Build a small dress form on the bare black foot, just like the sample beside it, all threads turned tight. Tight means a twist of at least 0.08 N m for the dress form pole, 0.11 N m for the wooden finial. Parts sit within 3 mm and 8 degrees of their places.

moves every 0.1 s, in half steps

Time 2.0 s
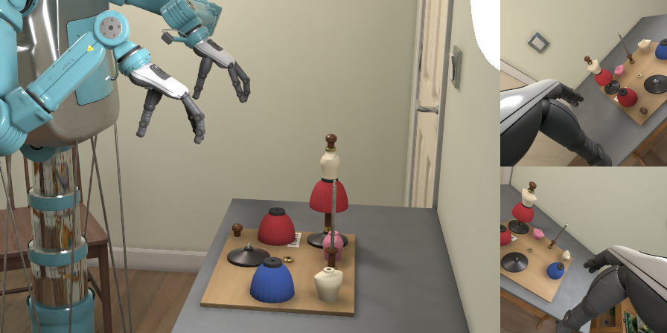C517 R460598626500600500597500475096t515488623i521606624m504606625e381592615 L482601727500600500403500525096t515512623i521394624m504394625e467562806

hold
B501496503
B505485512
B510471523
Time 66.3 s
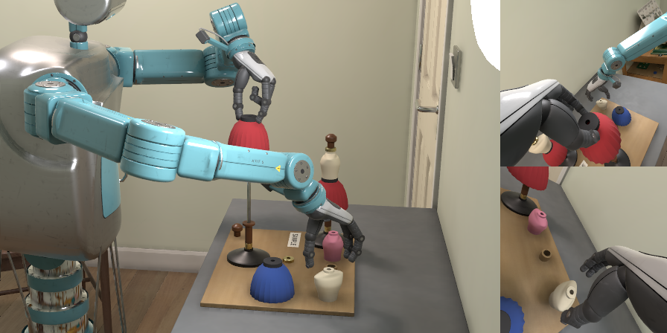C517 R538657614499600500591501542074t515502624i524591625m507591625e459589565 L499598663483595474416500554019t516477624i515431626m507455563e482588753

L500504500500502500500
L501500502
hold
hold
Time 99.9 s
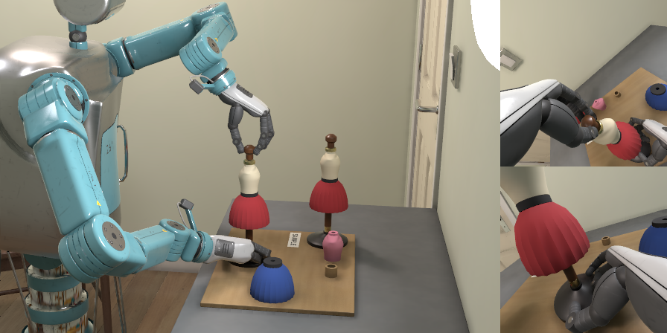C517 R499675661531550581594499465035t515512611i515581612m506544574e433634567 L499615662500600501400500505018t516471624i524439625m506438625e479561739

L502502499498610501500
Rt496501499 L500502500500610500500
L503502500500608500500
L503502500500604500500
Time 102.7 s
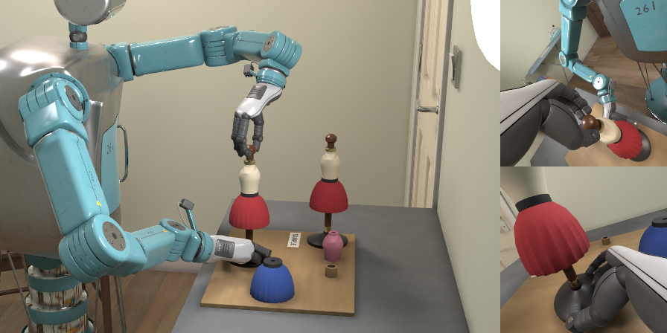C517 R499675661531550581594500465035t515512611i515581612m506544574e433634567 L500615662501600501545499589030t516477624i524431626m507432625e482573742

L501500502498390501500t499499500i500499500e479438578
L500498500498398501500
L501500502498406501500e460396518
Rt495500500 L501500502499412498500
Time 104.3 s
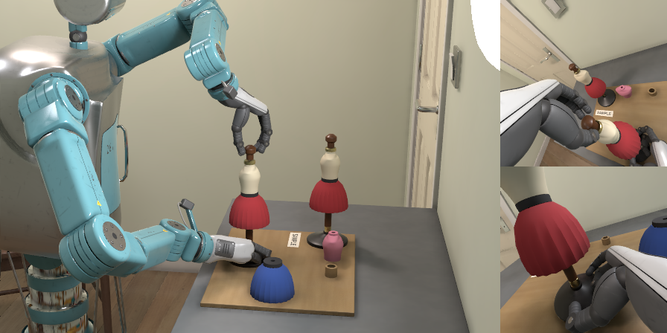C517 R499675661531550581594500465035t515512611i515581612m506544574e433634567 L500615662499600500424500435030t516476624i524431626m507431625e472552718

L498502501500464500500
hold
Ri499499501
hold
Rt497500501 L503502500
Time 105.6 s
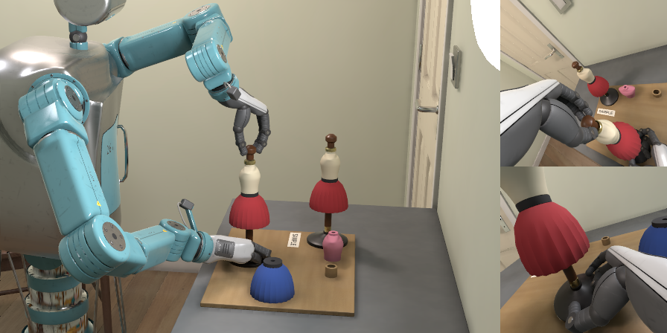C517 R499675661531550581594499465035t515512611i515581612m506544574e433634567 L500615662500600501424500434020t515472624i524438625m507436625e475559717

Ri499500500 L503500500500578500500t501489497i499505499m500505498
L501500502498596501500t500490498e514490582
L503500500498604501500
L503500500498610501500m500504499
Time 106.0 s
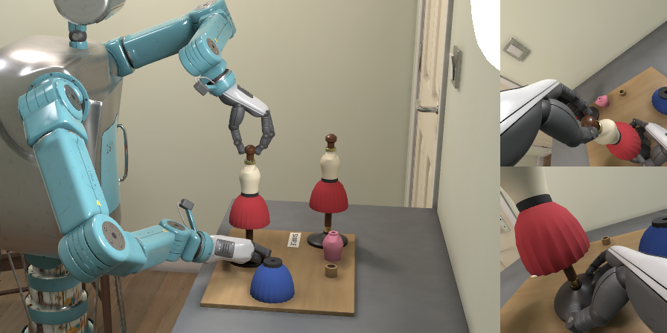C517 R499675661531550581594499465035t515513611i515582612m506544574e433634568 L500615662500600501400500502019t516471624i523438625m507437625e478558733

L501502502500612500500e509524605
Rt497500500 L501502502500612500500
Rt497500499 L503502500498610501500
L503502500498606501500
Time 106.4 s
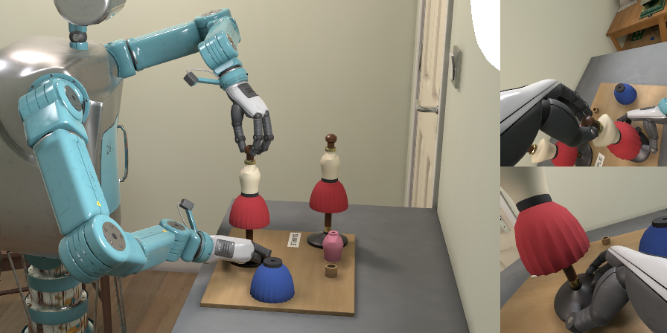C517 R499675661531550581594499465035t515512611i515581612m506544574e433634567 L499615662500600501432500573019t516471624i523438625m507437625e479565752

L503502500498600501500
Ri500499500 L504502499498598501500
L506502501498598501500e509542492
L506502501498598501500t498490497i500504499
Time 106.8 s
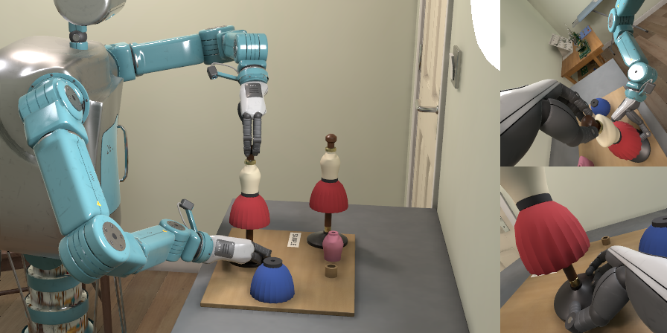C517 R499675661531550581593499465035t516512610i516582612m506544574e433634568 L500615662501600500495500600019t517471624i524438625m507437625e481575755

Rt497500500 L504502499500604500500
Ri499499500 L503502497500610500500
L503502497501612502500e507516396
L502502499500610503500
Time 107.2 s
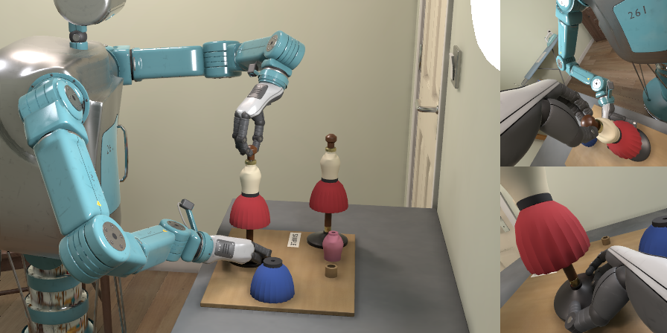C517 R499675661531550581593499465035t516512610i516582611m506544574e433634568 L500615662501600500566500575018t516471624i524438625m507437625e483581740

Rt497500501 L502502499500602503500e489474380
L499502498501588502500e479460390
Ri499499501 L500500497502564499500
L500500497500538500500
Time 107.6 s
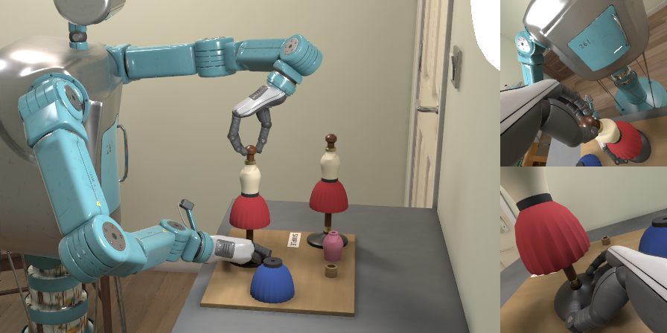C517 R499675661531550581594499465035t516513611i515582612m506544574e433634568 L500615662500600499596500529019t516471624i524438625m507436625e480576719

Ri499498501 L502500499500518500500
hold
Rt497499500
hold
Lt498492498i499504499
Lt499497499i500502499m500502499
L500502497500498500500t500501500i500499500m500499500
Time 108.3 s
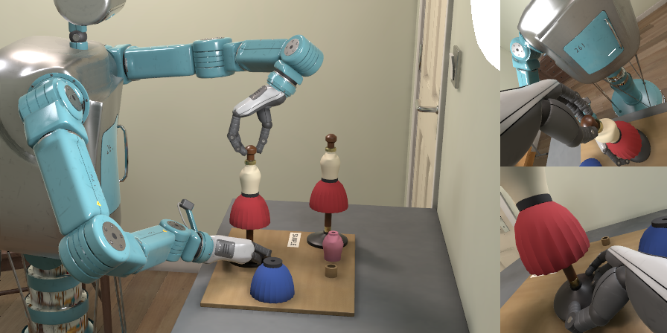C517 R499675661531550581593499464035t516512611i515581612m506544574e433634567 L500615662500600499597500524019t516471624i524438625m507436625e479576716

L500502497501488502500t500501500i500499500m500499500e502492512
L502500499501474502500t500502500i500498500m500498500
Ri498499500 L503500500500450500500t500502500i500498500m500497500
L500500500500424500500t500503500i500497500m500496500
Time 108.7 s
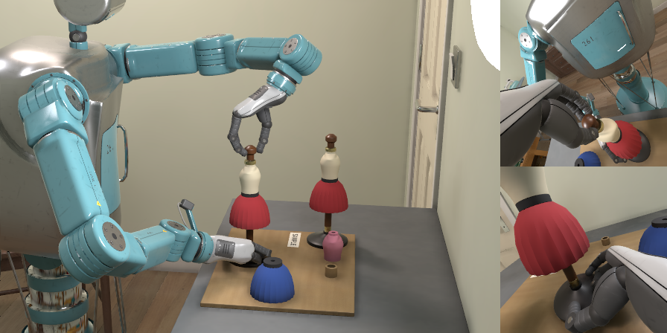C517 R499675661531550581594499465035t516512611i515581612m506544574e433634568 L500615662500600500593500536023t516473624i525435625m507434625e481575723

L501500502500404500500t500502500i500497500
L500500500498394501500t500501500m500499500e501480621
L500500500498390501500i499498500
Rt497500500 L500500500498388501500
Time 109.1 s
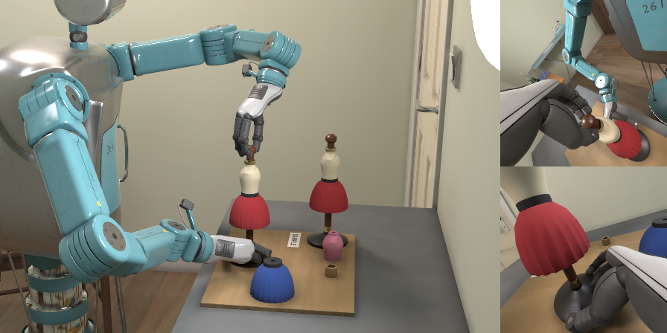C517 R499675661531550581594499465035t515512611i515581612m506544574e433634567 L500616662501600501540499592029t516475624i524432625m507431625e482572746

Re500502503 L500500500497396500500t499500500e472424560
Ri499499500 L500498500497406500500e462400529
L500498500498410501500
L502500499498414501500e446384467
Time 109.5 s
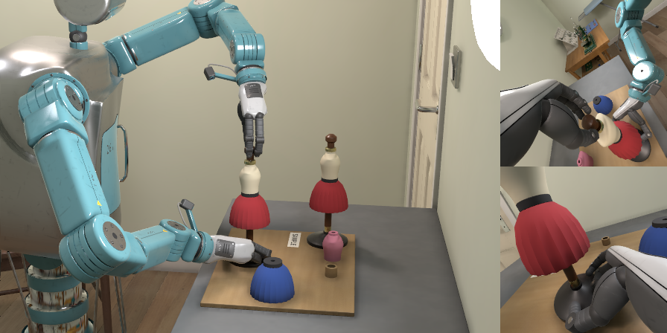C517 R499675661531550581594499465035t515512611i515581612m506544574e433634567 L500615662501600501471500596029t515475624i524431625m507431625e474553753

Ri499499500 L502500499498416501500
L500500500500416500500e446416435
Rt498500500 L500500500500414500500e474462446
L503500500500412500500e501500457
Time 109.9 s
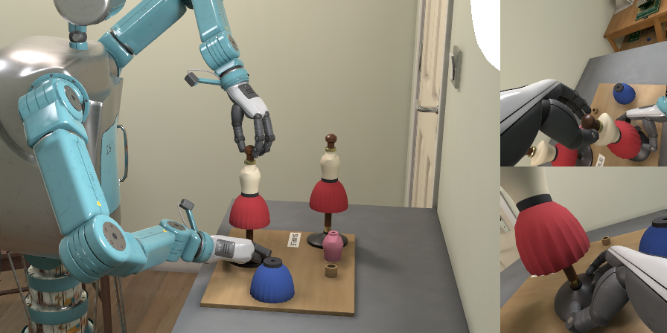C517 R499675661531550581594499465035t515512611i515581612m506544574e433634567 L500616662500600501427500569029t515475624i524431625m507431625e465536742

L503500497497404500500e504506442
L503500497499394498500e500506422
L500500497500390500500e512528417
L499500498500390500500e531560428
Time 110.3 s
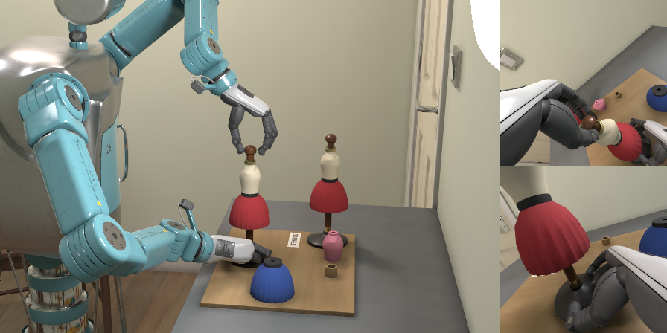C517 R499675661531550581594499465035t516512611i515581612m506544574e433634568 L500615662501600500400501495029t515475624i524431625m507431625e466539728

L500502500500396500500e540582438
L500502500500406500500e532582442
L498502501501430502500e521566457
L498502501501454502500e511544470
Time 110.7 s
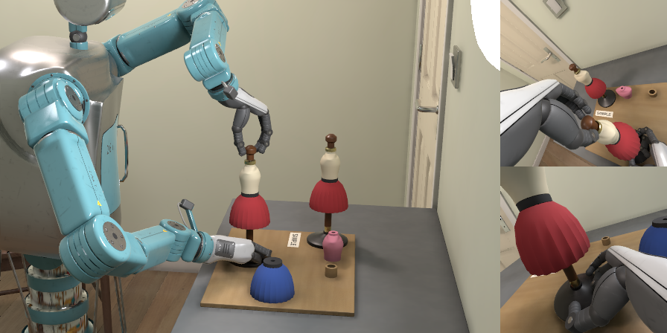C517 R499675661531550581594499465035t516512611i515581612m506544574e433634567 L500615662500600500424500435029t515475624i524431625m507431625e473554717

L501502502500478500500
L503502500500492500500
Ri500499501
hold
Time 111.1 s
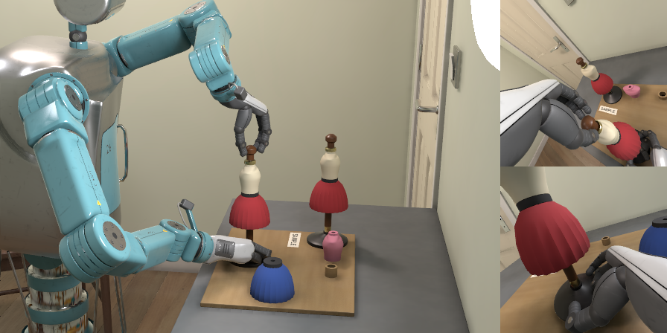C517 R499675661531550581594499465035t516512611i515581612m506544574e433634568 L500615662500600500431500427029t515475624i524431625m507431625e473557715

L500500500
Ri499499501 Lt500495500i500505500m500505500
hold
L500500500i500506500m500505500
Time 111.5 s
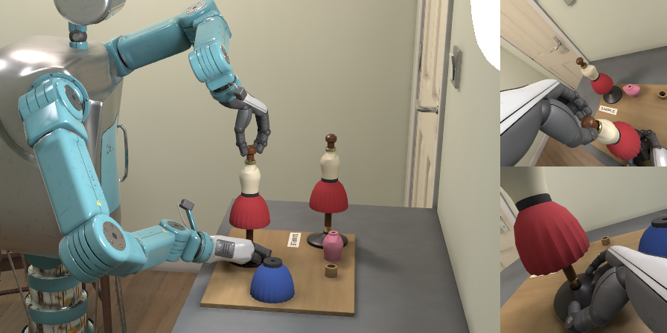C517 R499675661531550581593499464035t516512611i516581612m506544574e433634568 L500615662500600500431500428022t515472624i524435626m507435625e473557715

L500500500500502500500t500499500i500501500m499500500
Ri498499500 L500500500500508500500t501495499i500501499m500502499
L502500499500520500500t501491497i499503498m500503498
L502500499500542500500t501490497m500504498e515510534
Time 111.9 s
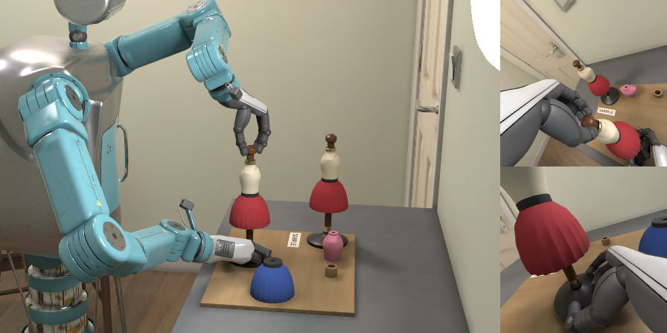C517 R499675661531550581593499464035t516512611i515581612m506544574e433634568 L500615662500600500426500432020t516471624i524436625m506436625e473556716

L501500502500570500500i499505499m500505498
L501500502498590501500t500491498
L501500502500602500500
L502500499500608500500i500504499
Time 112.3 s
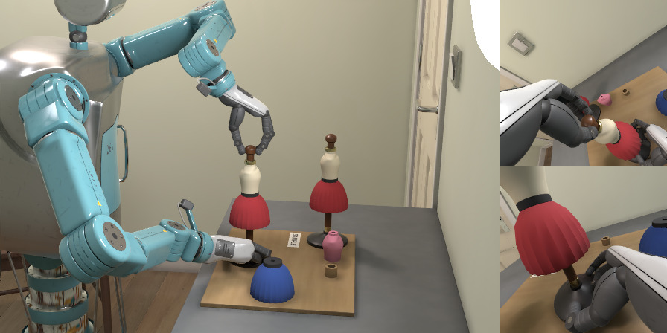C517 R499675661531550581594499465035t516512611i515581612m506544574e433634568 L500615662500600501400500495019t516471624i523437625m507436625e477558731

L502500499498612501500
L502500499498612501500e506532599
L501500502498610501500
L502500499500608500500
